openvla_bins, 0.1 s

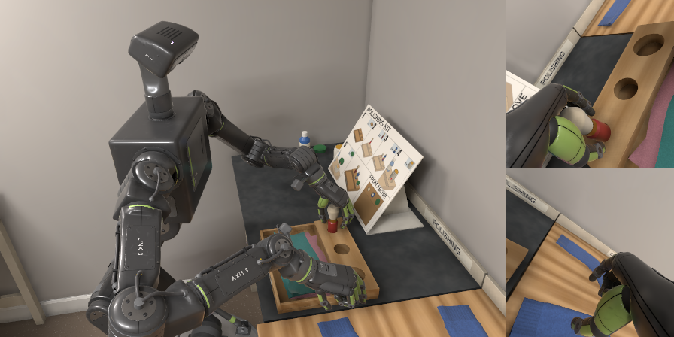R 204 295 925, 32 82 47, 95 -26 -19, 41, tips 15 8 124, 15 85 125, 7 44 74, -10 40 66, -21 39 59. L 249 164 1287, 7 86 50, -91 -16 39, 41, tips 15 -19 124, 21 -75 126, 4 -75 125, -13 -75 121, -28 -77 110. Base. Camera 880, -7 -86 -51

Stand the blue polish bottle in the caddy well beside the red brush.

128 128 128 128 128 128 110 128 128 128 128 128 128 128 128 128 128 128 128 128 128 128 128 125 127 128 128 128 119 128 130 128 128 125 128 128 125 128 128 125 128 128 125 128 128 128 128
